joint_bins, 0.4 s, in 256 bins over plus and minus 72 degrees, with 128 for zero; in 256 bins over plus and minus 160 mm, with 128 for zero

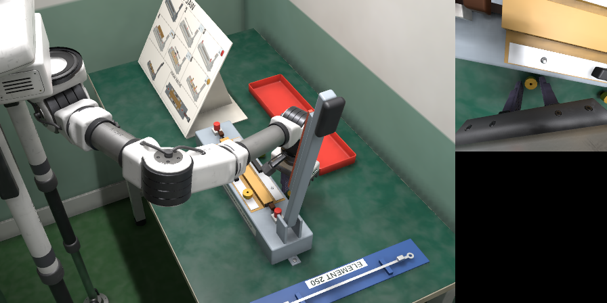R joints 66 95 -103 99 -87 77 -3, 736 -158 26, 0 0 -100, -56 83 0, 34. Torso joints 576. Base. Camera 359 -1028 1055, 17 71 -69, 96 -27 -3

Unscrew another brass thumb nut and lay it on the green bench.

128 129 129 128 129 129 130 74 128 128 128 128
